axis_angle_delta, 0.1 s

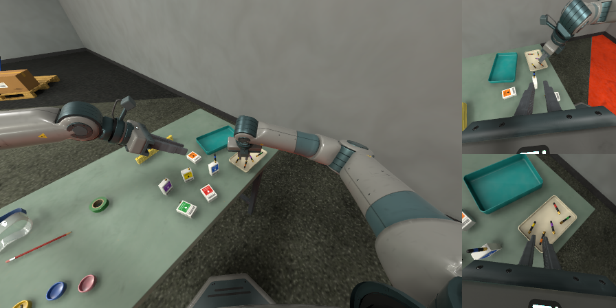R 635 -101 79, 40 -7 -91, -15 -99 2, 19. L 541 141 237, 31 -66 -68, -84 -53 12, 24. Camera 136 -4 611, 70 -5 -71, -7 -100 0

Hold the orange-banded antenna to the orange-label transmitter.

right position: -0.1 -0.9 -1.6; rotation: -0.06 -0.42 -0.90 12.0
left position: 0.0 0.0 0.0
